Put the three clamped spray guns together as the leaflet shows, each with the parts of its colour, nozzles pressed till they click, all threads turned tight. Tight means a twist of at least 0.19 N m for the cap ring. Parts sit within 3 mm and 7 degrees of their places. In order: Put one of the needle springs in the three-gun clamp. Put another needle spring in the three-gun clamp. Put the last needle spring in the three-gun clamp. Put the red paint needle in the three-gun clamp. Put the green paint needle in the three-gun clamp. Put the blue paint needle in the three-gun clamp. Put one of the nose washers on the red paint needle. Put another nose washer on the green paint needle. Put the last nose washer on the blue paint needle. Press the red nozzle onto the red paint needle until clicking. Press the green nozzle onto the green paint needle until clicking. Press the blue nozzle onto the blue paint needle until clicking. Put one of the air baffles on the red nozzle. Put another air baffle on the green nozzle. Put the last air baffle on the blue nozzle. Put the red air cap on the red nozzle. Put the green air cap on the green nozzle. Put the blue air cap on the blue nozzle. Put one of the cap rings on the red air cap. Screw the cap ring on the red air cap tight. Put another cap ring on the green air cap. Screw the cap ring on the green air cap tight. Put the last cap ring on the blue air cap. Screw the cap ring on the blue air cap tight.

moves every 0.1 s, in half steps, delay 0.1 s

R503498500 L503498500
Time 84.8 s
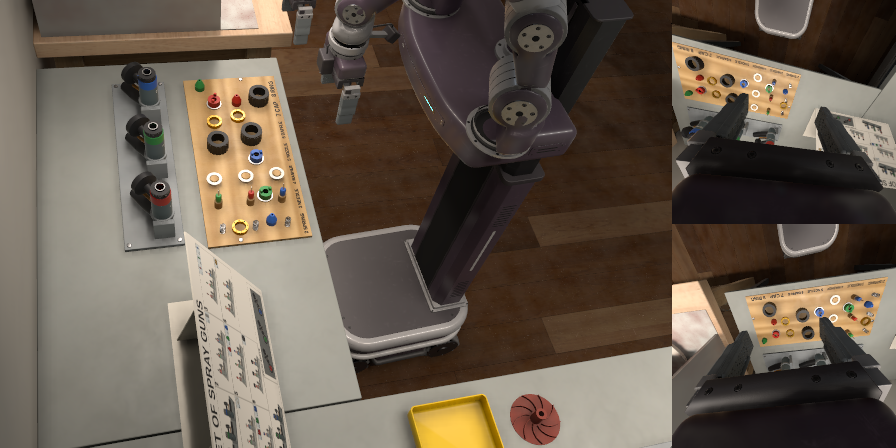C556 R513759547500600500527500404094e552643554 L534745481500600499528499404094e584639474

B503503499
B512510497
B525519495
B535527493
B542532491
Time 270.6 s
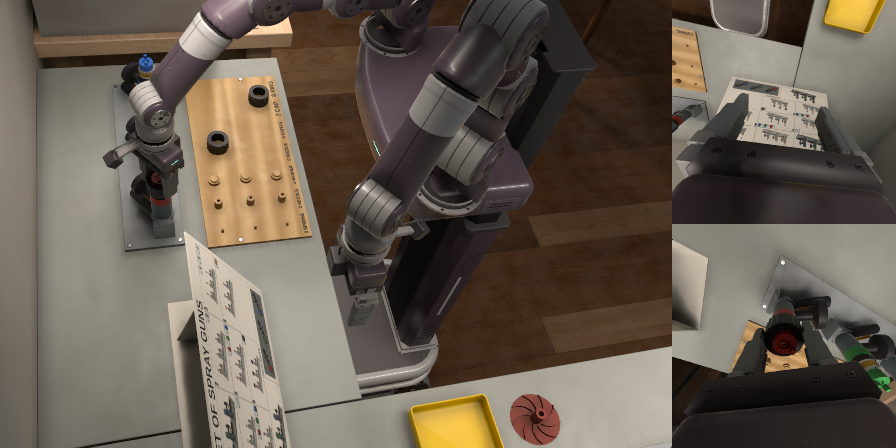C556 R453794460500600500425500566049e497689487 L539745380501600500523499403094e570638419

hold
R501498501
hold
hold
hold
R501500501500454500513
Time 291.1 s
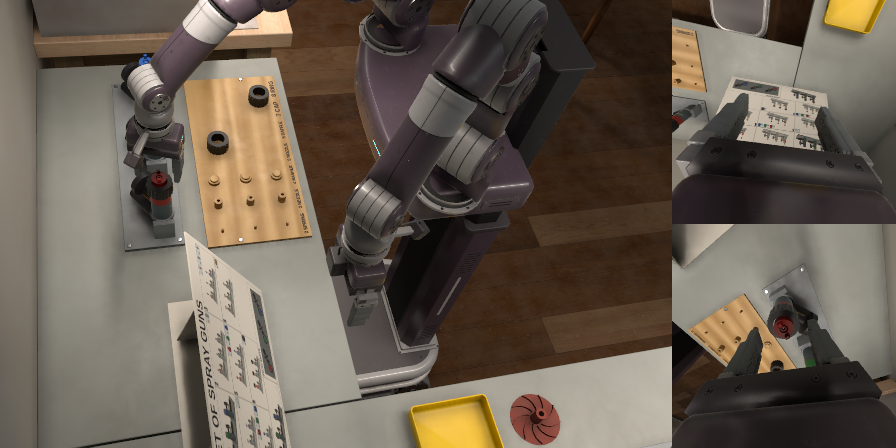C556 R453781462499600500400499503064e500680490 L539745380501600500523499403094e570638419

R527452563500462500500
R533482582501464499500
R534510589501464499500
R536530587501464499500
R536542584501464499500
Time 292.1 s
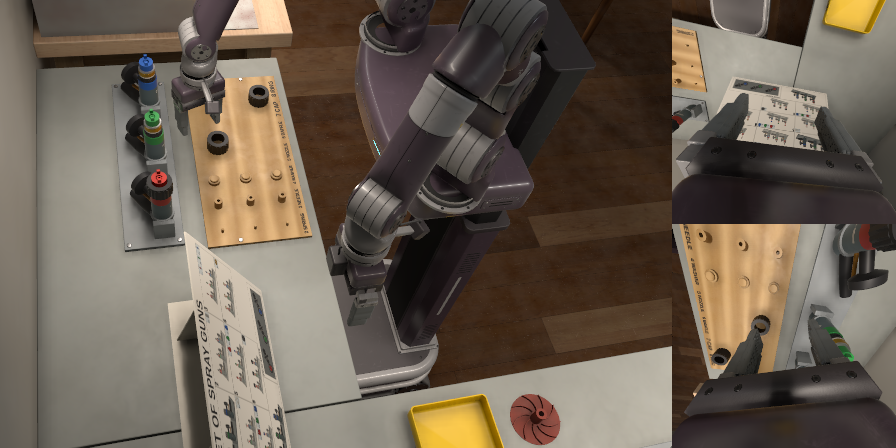C556 R469793502500600499421499439064e499673510 L539745380501600500523499403094e570638419

R526570566501462499500
R527574563501462499500
R523574553501464501500
R517568542501464501500
R512556527501464501500
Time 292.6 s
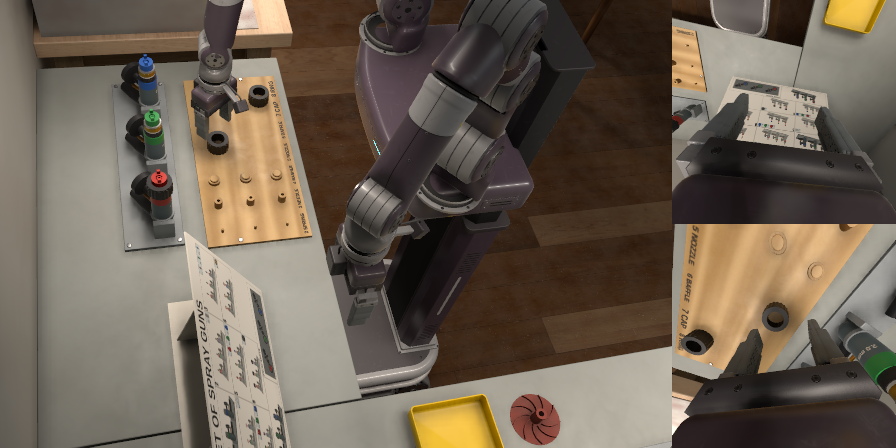C556 R476813517500600500446500416064e492687519 L539745381501600500523499403094e570638419

R507540513501466501500
R504524504500476500500
R501512501500488500500
hold
hold
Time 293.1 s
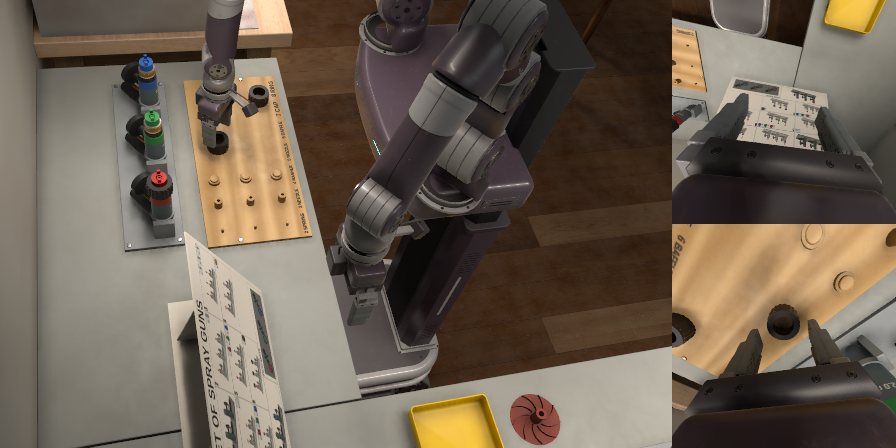C556 R476819518500600500463500407064e490693520 L539745381501600500523499403094e570638419

hold
R503510500
R504522499
R504530499
R503532500499500501500
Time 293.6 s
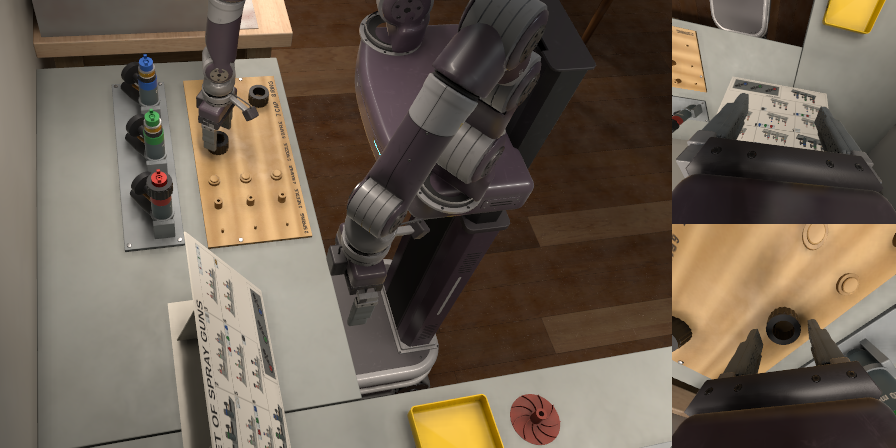C556 R477824518500600500462500407064e490697519 L539745381501600500523499403094e570638419

R501526501
R501518501
R503510500
hold
hold
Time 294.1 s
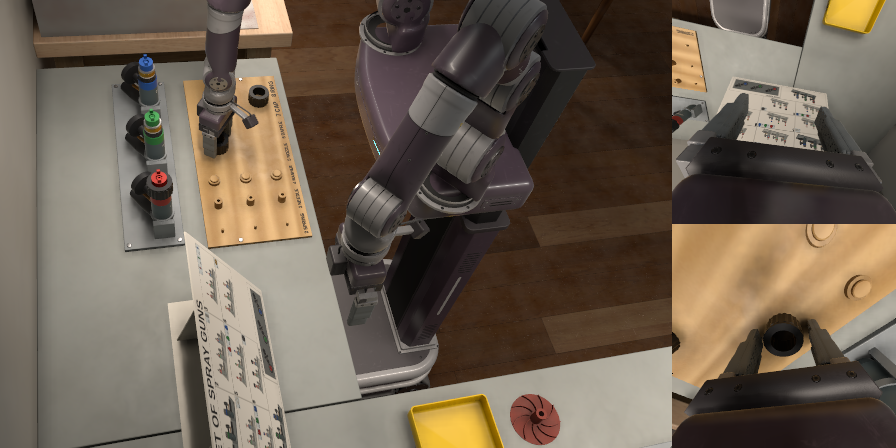C556 R477828518500600500462500407064e489702520 L539745381501600500523499403094e570638419

R501498501500500500479
hold
hold
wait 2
R501500501500500500493
R501500501500500500504
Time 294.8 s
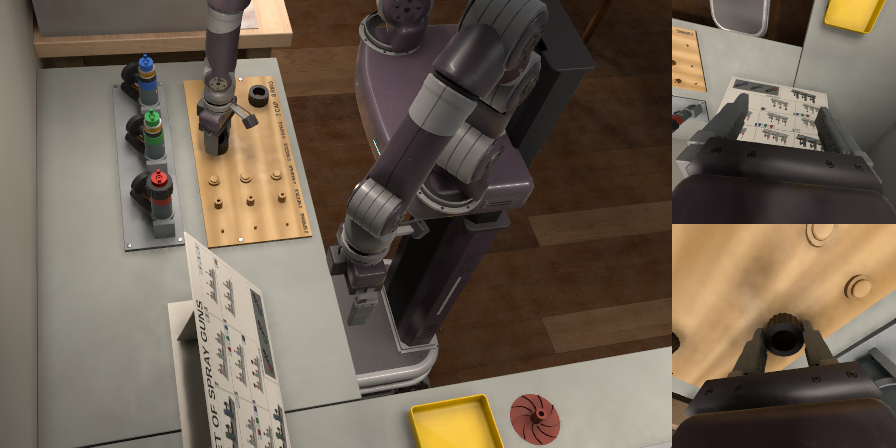C556 R477828518500600500463500407050e489702520 L539745381501600500523499403094e570638419

hold
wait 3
R503490500
R503478500500498500500
R501464501500486500500
R500454500500472500500
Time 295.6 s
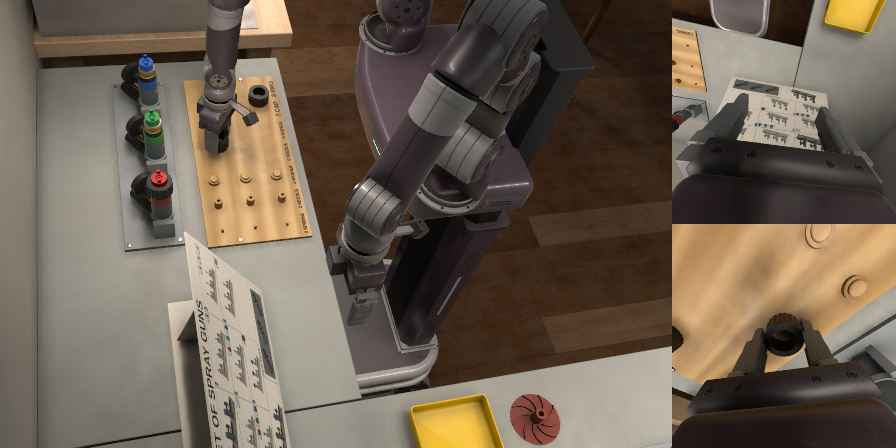C556 R477824518500600500466500406050e490698520 L539745381501600500523499403094e570638419

R499440499500466500500
R496430498500464500500
R493426496500462500500
R487424493500462500500
R485424490501462499500
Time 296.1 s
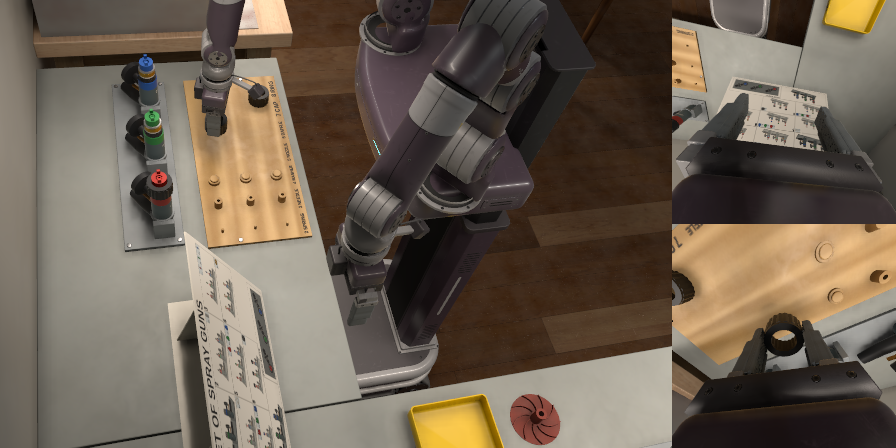C556 R475806517499600500500500400050e495681520 L539745381501600500523499403094e570638419

R482426490501464499500
R476426487500462500500
R474430484499462499500
R469434479499462499500
R465436478500464500500
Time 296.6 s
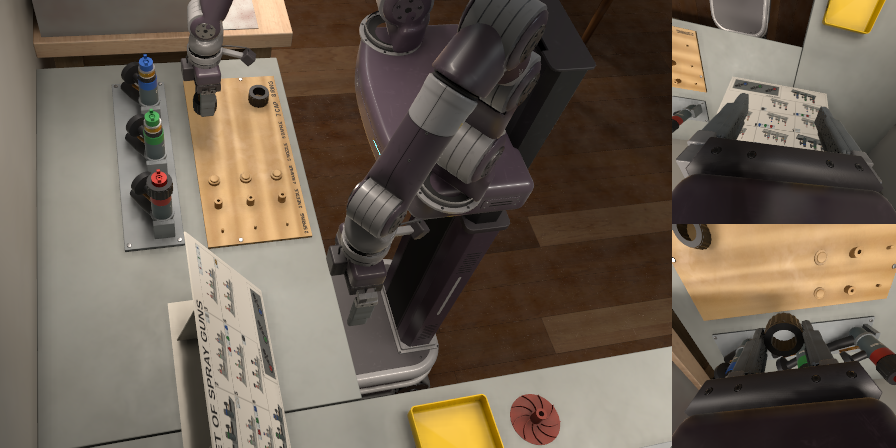C556 R468788513500600500534500406049e501668518 L539745381501600500523499403094e570638419

R458440476500464500500
R454448472500462500500
R449456469500462500500
R444466467500464500500
R443480466499462501500
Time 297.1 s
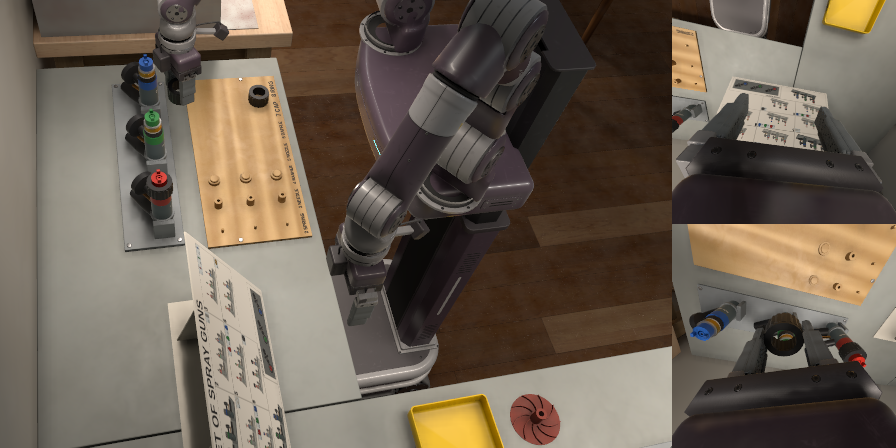C556 R454775505501600500564500424049e501666515 L539745380501600500523499403094e570638419

R447498470499462501500
R458516476499464501500
R472532482500464503500
R486540491500462503500
R496540498500462503500
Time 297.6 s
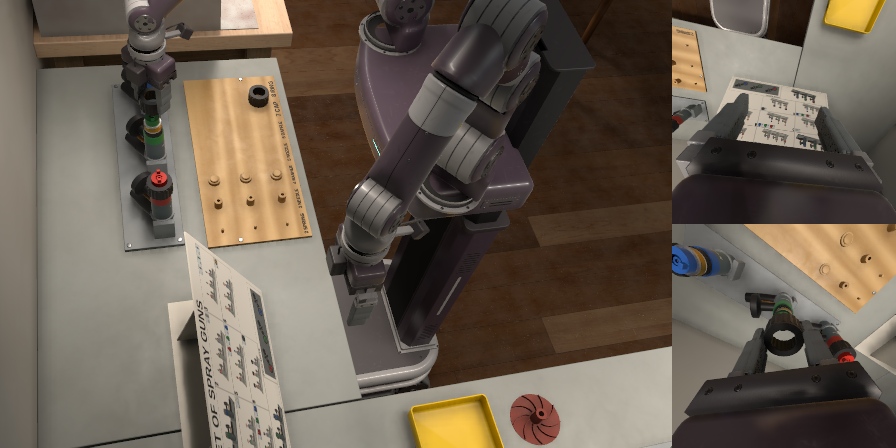C556 R444780499500600500587500451049e495676511 L539745380501600500523499403094e570638419

R499532501499466501500
R501520501500470500500
R503512503500482500500
R501506501
hold
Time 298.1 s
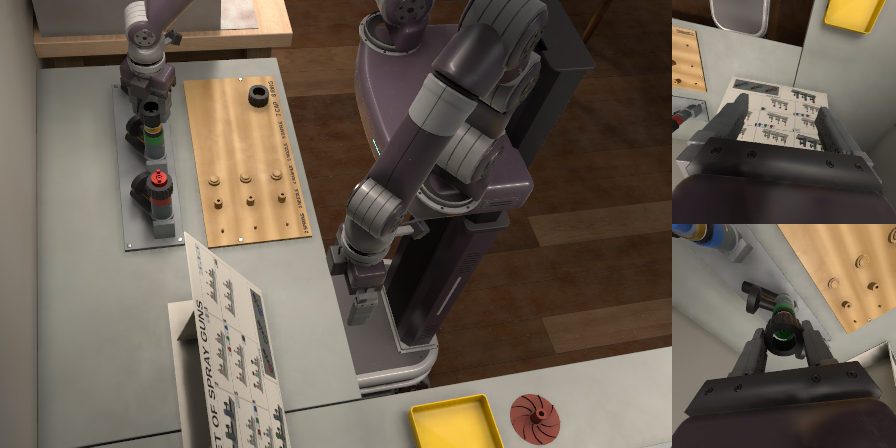C556 R444786499500600500596500470049e493680511 L539745381501600500523499403094e570638419

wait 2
R503500500
R503506500
R501510501501498501500
R501510501
R503510500500500500500
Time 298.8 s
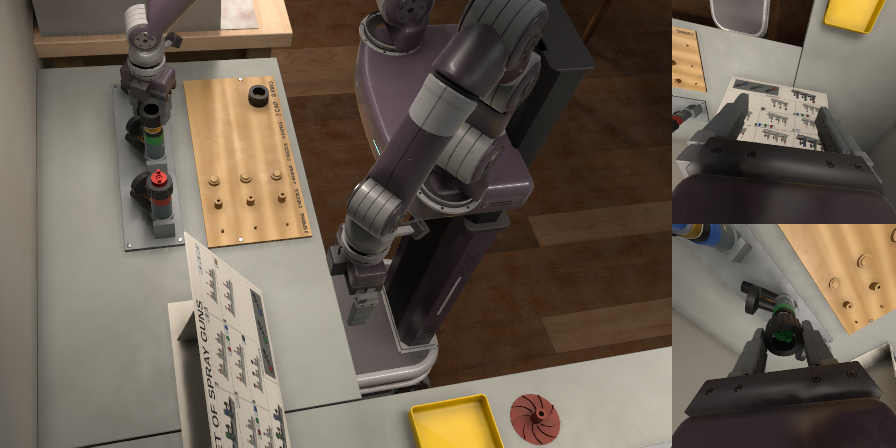C556 R444788499500600500596500471049e492681510 L539745380501600500523499403094e570638419

R503510500
R501508501
R501508501
R501510501
R501510501
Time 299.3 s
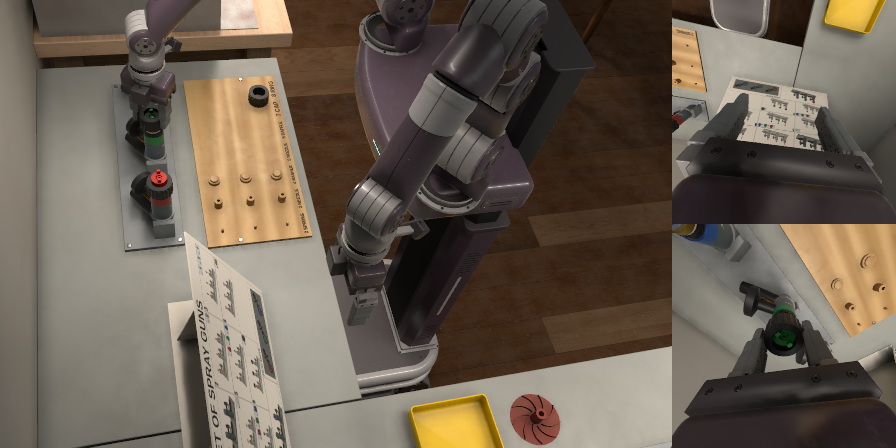C556 R444791499500600500596500471049e491683510 L539745380501600500523499403094e570638419

R503510503
R501510501
R501508501
R503506500
R501504501
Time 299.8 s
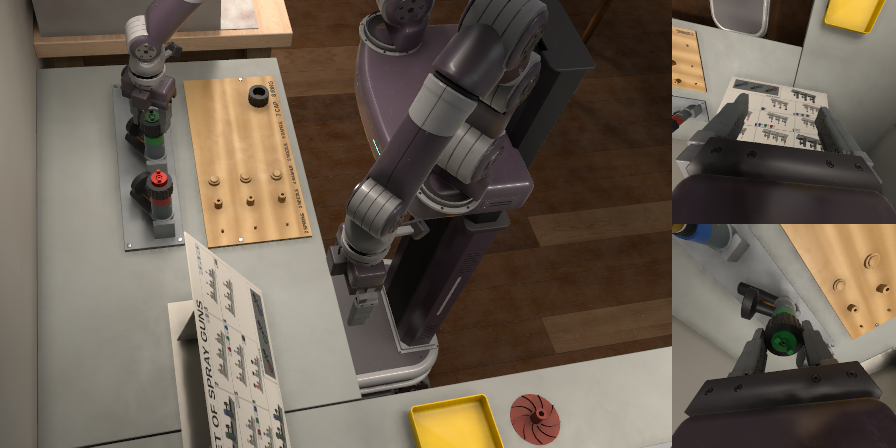C556 R444794499500600500596500471050e491685510 L539745380501600500523499403094e570638419

hold
hold
hold
R501504501500544500500
R501504501500586500500
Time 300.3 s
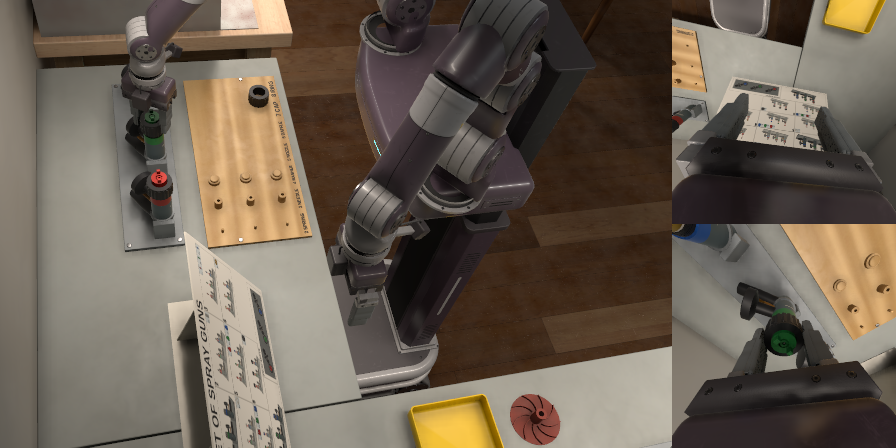C556 R444794499500600500594500467049e491686510 L539745380501600500523499403094e570638419

R501504501500602500500
R501504501500606500500
R501504501500606500500
R501504501500604500500
R501504501500606500500
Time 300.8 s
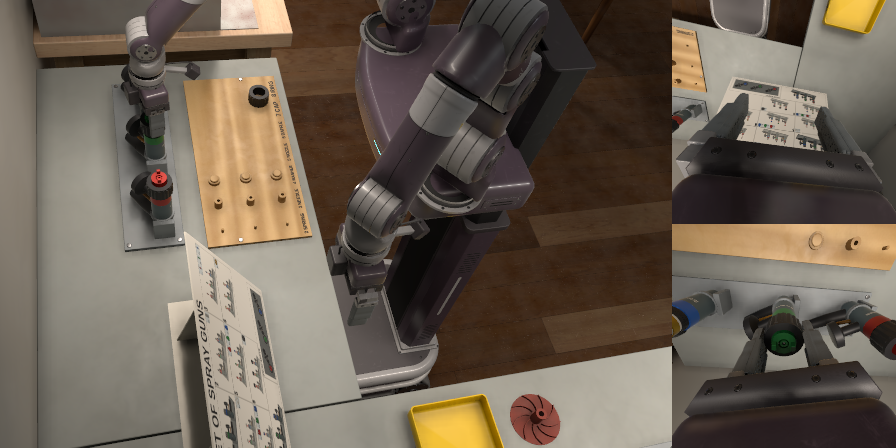C556 R444794499500600500529500404049e491686510 L540745381501600500523499403094e570638419

R501504501500606500500
R501504501500606500500
R501504501500606500500
R501504501500606500500
R501504501500604500500
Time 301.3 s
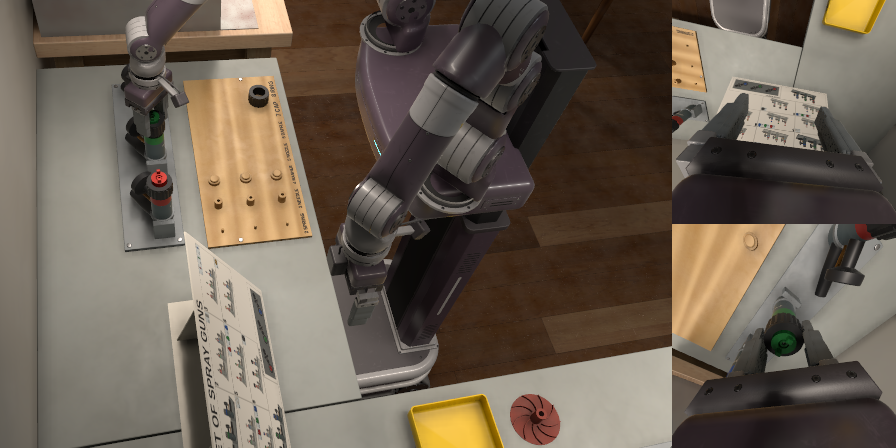C556 R444794499500600500437500423049e491686510 L540745381501600500523499403094e570638419

R503504500500604500500
R503504500500606500500
R503502500499606501500
R500502500499606501500
R500502500499606499500
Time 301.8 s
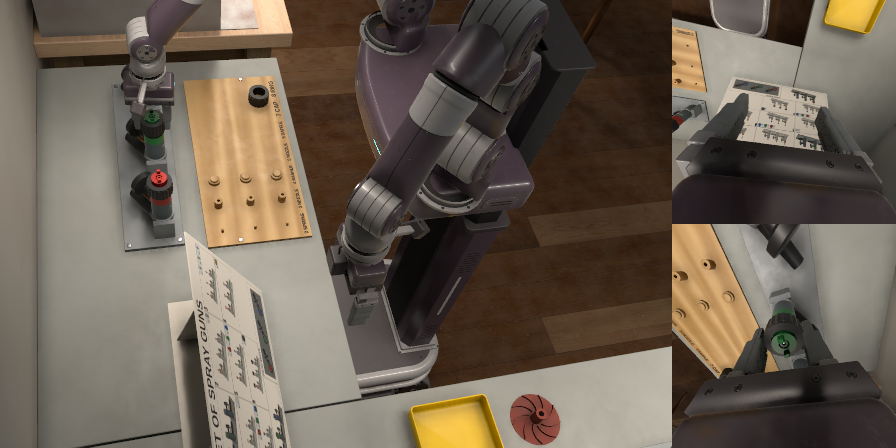C556 R444794499500600500400500508049e491686510 L539745381501600500523499403094e570638419

R500502500499606501500
R500502500499604501500
R500502500499598501500
R500502500499562501500
R500502500499524501500
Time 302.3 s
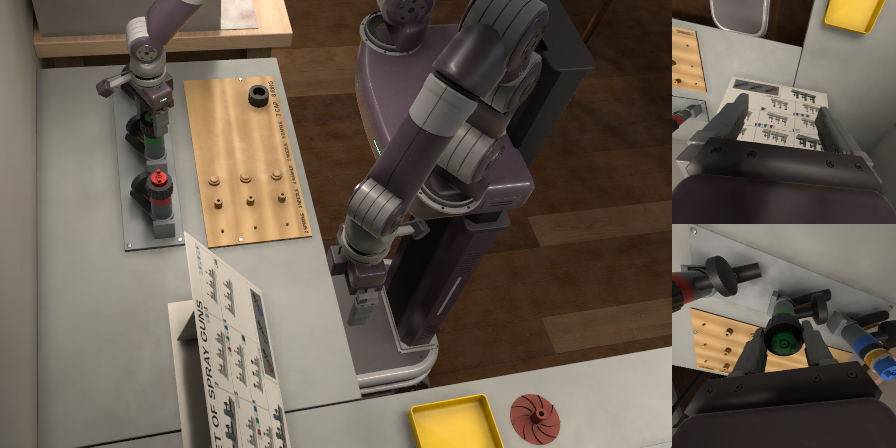C556 R444794499500600500445500584049e491686510 L539745380501600500523499403094e570638419

hold
hold
R501498501500500500500
hold
hold
hold
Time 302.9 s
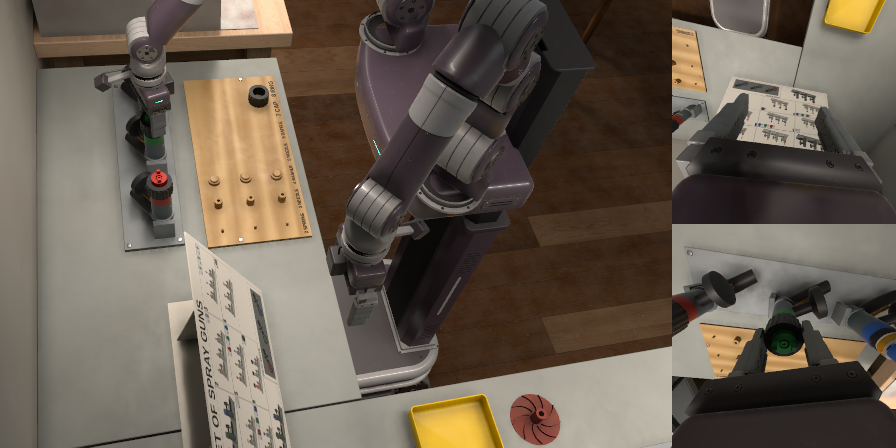C556 R444794499500600500449500586049e491686510 L539745380501600500523499403094e570638419

R500500500500456500513
R500502500500410500500
R501502501500390500500
R501500501500390500500
R501498501500390500500
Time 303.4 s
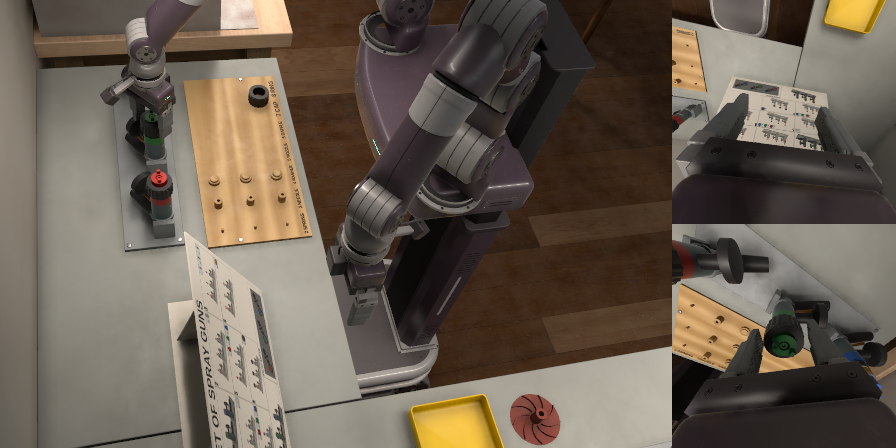C556 R444795499500600500408500539062e491686510 L539745380501600500523499403094e570638419

R504498502500388500500
R503498503500388500500
R501498501500388500500
R501498501500390500500
R501500501500390500500
